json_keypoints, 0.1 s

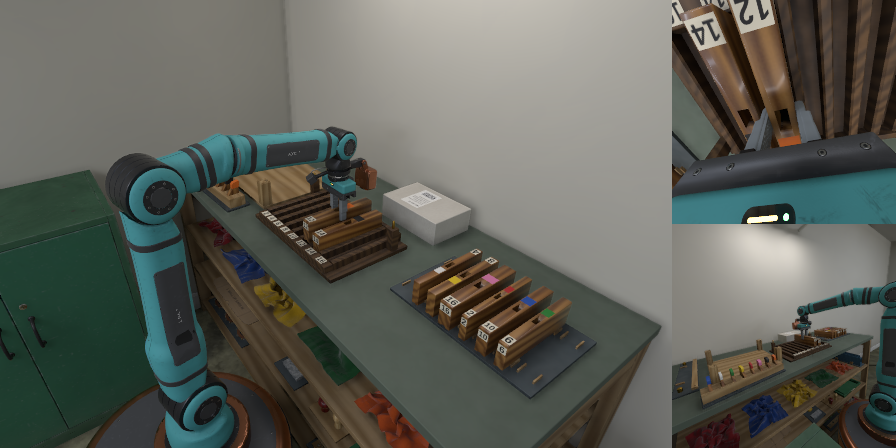R 604 144 951, 0 0 -100, -6 100 0, 31. Base. Camera -12 -847 1610, 45 73 -51, 85 -53 -1
{"arm": {"points": [603.9, 144.0, 1070.9, 605.8, 118.3, 950.9, 602.5, 169.6, 950.9]}, "base": [0.0, 0.0, 0.000]}

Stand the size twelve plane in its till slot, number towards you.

{"arm": {"points": [603.6, 144.1, 1054.5, 604.5, 133.9, 934.5, 603.2, 154.2, 934.5]}, "base": [-0.2, 0.2, 0.000]}
